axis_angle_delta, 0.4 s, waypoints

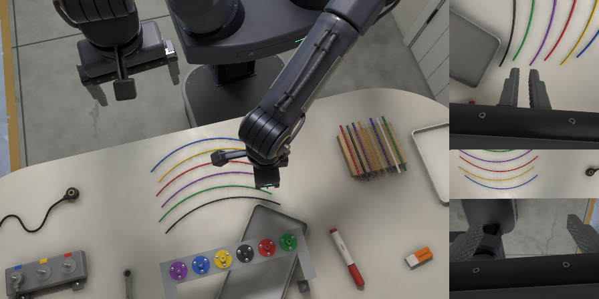R 350 -352 371, 0 0 -100, 0 -100 0, 110. L 486 -160 103, 4 7 -100, -97 25 -2, 12. Camera 698 -320 941, -33 11 -94, 32 95 -1

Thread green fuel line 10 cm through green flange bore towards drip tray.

right position: 0.0 0.0 0.0; rotation: -0.79 -0.61 -0.01 0.1
left position: 0.6 -1.0 -6.7; rotation: -0.16 0.15 -0.98 21.0
